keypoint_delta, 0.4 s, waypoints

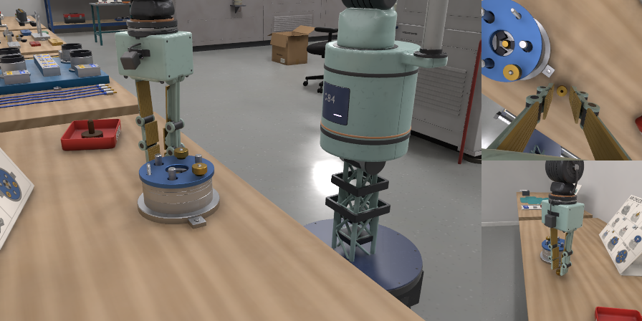R -158 340 872, 0 100 0, -84 0 54, 37. Camera 1231, 0 37 93, 100 1 0

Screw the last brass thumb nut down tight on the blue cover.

R500511500500500500500500500
